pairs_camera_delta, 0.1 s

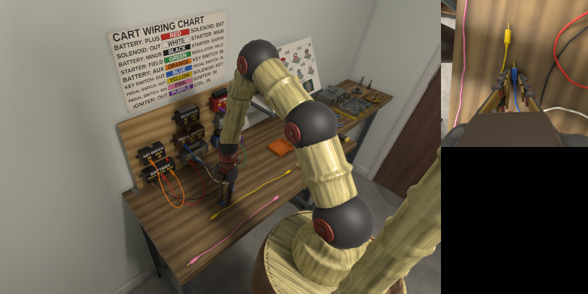R 17 234 1152, -5 87 49, -81 -32 49, 18. Camera 1833, 1 -76 -65

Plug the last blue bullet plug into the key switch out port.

position x=+0 y=+2 z=+1 rotation rx=-0.1 ry=+0.1 rz=-0.1 grip=-17
